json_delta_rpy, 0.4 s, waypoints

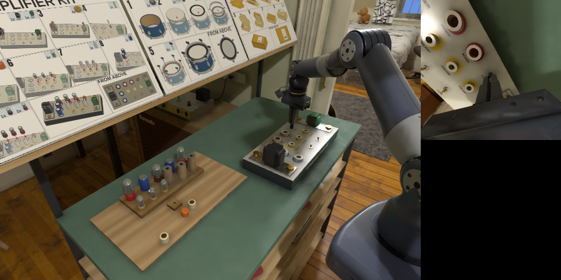R 630 -237 89, -1 0 -100, 100 4 -1, 5. Base. Camera -27 611 647, 71 -46 -54, -56 -83 -2

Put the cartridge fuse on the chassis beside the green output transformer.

{"arm": {"position": {"x": -0.2, "y": 0.4, "z": 0.3}, "rotation": {"roll": -0.8, "pitch": -0.3, "yaw": -0.1}, "grip": 0.34}, "base": {"forward": 0.4, "left": 0.5, "turn_left": 0.0}}
